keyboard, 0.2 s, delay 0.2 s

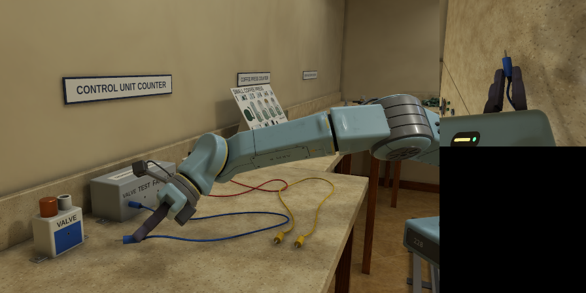R -136 278 586, -66 58 -48, -18 50 85, 12. Camera 336, 0 21 98, 100 0 0

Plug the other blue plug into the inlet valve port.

> a11 f2 w2 k6 e5 x12
